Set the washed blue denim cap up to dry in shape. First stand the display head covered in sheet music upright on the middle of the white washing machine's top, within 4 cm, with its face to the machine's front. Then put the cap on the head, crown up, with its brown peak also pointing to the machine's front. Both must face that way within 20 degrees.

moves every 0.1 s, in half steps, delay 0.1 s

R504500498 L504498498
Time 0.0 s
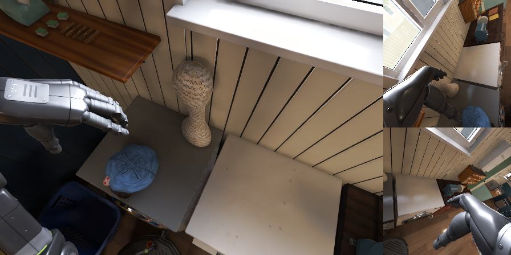C563 R483574196500600500595500531096t515488623i521606624m504606625r487607622l472604602e460580132 L452574284500600500405500469096t515512623i521394624m504394625r487393622l472396602e387589269

Lt500501499i500498499
Lt500508497i500491496m500495498r500498499
Lt499515492i500484491m500490494r500492495l499495497
Lt501520487i500478485m500481487r500485490l499489492
Lt501517487m500481486r500483488l498482484
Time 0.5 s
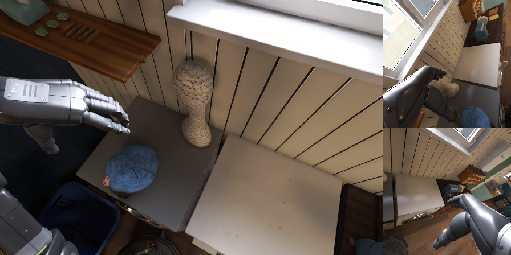C563 R483574196500600500595500531096t515488623i521606624m504606625r487607622l472604602e460580132 L452574284500600500405500468096t515523618i521385620m504387621r487388619l471393601e387589269

Lt499510491i500490490m500487490l499487487
Lt499506494i500495494m500494494r500492494
Lr500494495l499495494
Lt500499500i500501500m500501500r500498498l500497497
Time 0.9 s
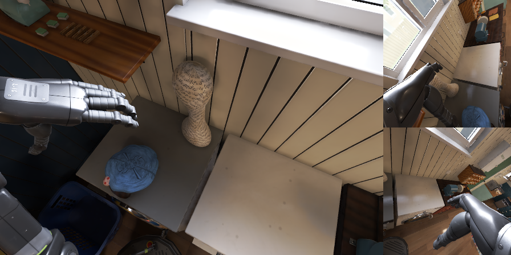C563 R483574196500600500595500531096t515488623i521606624m504606625r487607622l472604602e460580132 L452574284500600500405500468096t515536607i521371608m504371609r487373607l470378587e387589269

L507510505499494498500t500493506i500508507m500507506r500508506l501503504
L514526518498486496500t500488510i500512510m500511510r500512510l502509510
L523548536497476495500t500489509i500512509m500511509r500511509l502511511
L529566548497466490500t500491506i500513509m500512509r500511508l501511510
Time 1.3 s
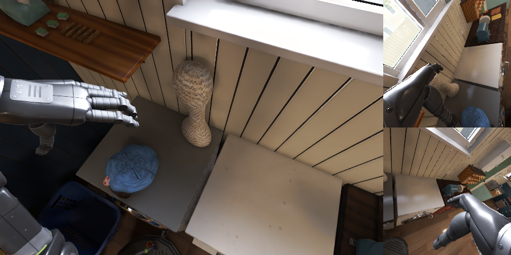C563 R483574196500600500595500531096t515488623i521606624m504606625r487607622l472604602e460580132 L454577287502600499407501463096t515528614i521379615m504378616r487380613l471381591e384591272

L533578555496462488500i500505504m500505504r500506504l501505504
L532584558495460487500t500496502i500505503m500505503r500505503l500505503
L531586556493460486500t500496502i500503502m500504502l500503502
L532588553493460486500t500496502m500502500
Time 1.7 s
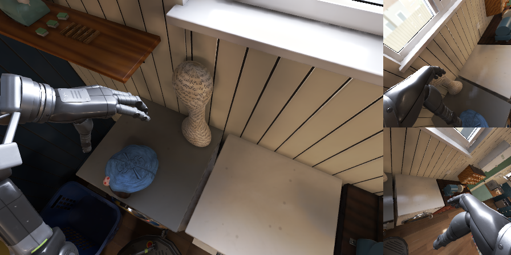C563 R483574196500600500595500531096t515488623i521606624m504606625r487607622l472604602e460580132 L459592297510599497419506441096t515520619i521388621m504387622r487388619l472392600e377599279

L532592553492460484500t500497500i500506502m500505501
L529594553492462484500t500504498i500501500m500501501
L528598555491462482500t500498501i500501500m500499500
L525602554491462482500t500490504i500503501m500500499
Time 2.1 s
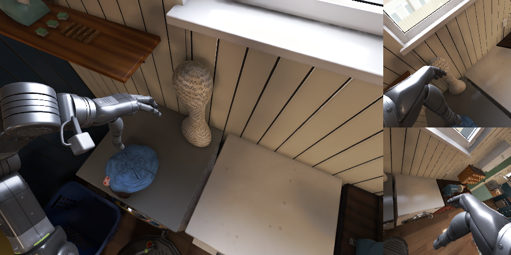C563 R483574196500600500595500531096t515488623i521606624m504606625r487607622l472604602e460580131 L465610308521598496438510422096t515519619i521392623m504390623r487389619l472394601e373609286

L525604554490464480500t500498501i500499499m500499500
L525606553489464479500t500501500i500498499m500500501l499496498
L523604553490466476500
L519606555490466476500
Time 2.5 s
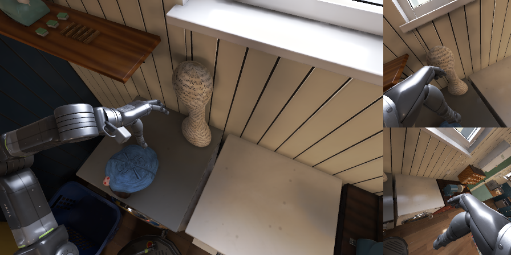C563 R483574196500600500595500531096t515488623i521606624m504606625r487607622l472604602e460580131 L470630318535594496459511409096t515516621i521391622m504389623r487389619l472392600e371622293

L517608556489466474500l500501500
L517608556488468472500l500501501e497604533
L519604555488472472500e486572516
L516600557489476470500e477532498
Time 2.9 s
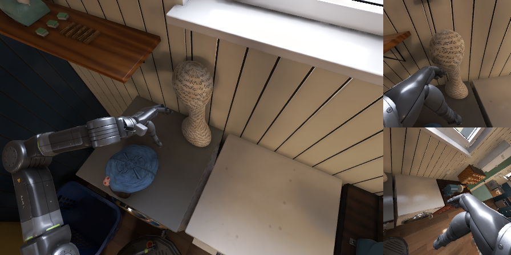C563 R483574196500600500595500531096t515488623i521606624m504606625r487607622l472604602e460580131 L473650330552586498481509402096t515516621i521390622m504390623r487389619l471392599e370640300

L511594557490478467500e471500488
L506594560489480465500
L504584565490484463500
L502576571491490460500
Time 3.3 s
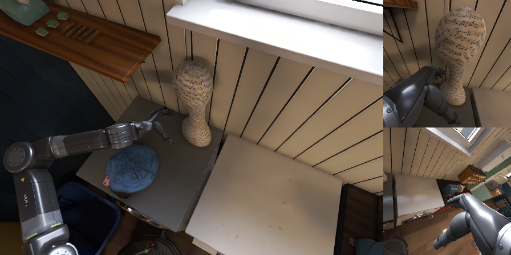C563 R483574196500600500595500531096t515488623i521606624m504606625r487607622l472604602e460580131 L476668341569572500496504400096t515516621i521390622m504390623r487389619l471392600e365640298

L501562572493496459500
L500548570493500459500
L499534568493506459500
L500520565494510458500
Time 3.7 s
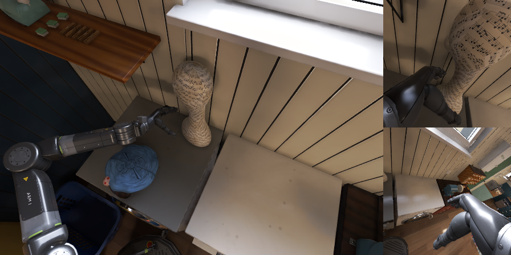C563 R483574196500600500595500531096t515488623i521606624m504606625r487607622l472604602e460580131 L477678354586551498499499400096t515516621i521390622m504390623r487389619l471392600e365644299

L498510562495514460500
L499500559496516462500
L499492559497518463500
L500486556500518464500
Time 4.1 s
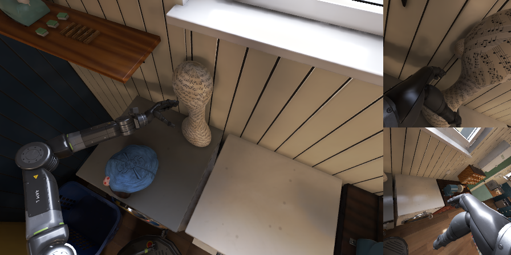C563 R483574196500600500595500531096t515488623i521606624m504606625r487607622l472604602e460580131 L477679366596527488488497401096t515516621i521390622m504390623r487389619l471392600e369650301

L499484547500518469500
L501484538499516476500
L501486524499510485500
L501490511500504491500
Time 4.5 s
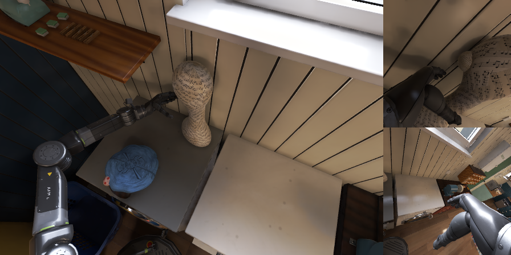C563 R483574196500600500595500531096t515488623i521606624m504606625r487607622l472604602e460580131 L476676375597509476476499403096t515516621i521390622m504390623r487389619l471392600e377657304

L501494502
hold
hold
hold
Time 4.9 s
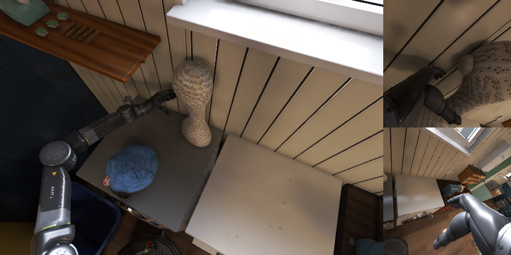C563 R483574196500600500595500531096t515488623i521606624m504606625r487607622l472604602e460580131 L476676376597506476476500403096t515516621i521390622m504390623r487389619l471392600e377657304

hold
L503498496
hold
L502496495
hold
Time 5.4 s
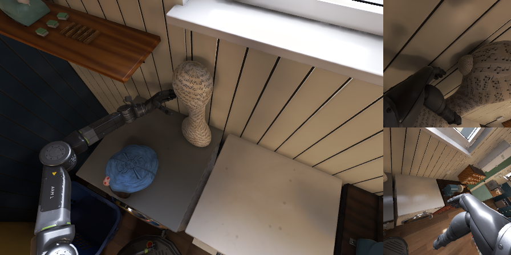C563 R483574196500600500595500531096t515488623i521606624m504606625r487607622l472604602e460580131 L476676376597506476476500403096t515516621i521390622m504390623r487389619l471392600e377657304

L503498496
hold
L507498496
L525500492
L550502484
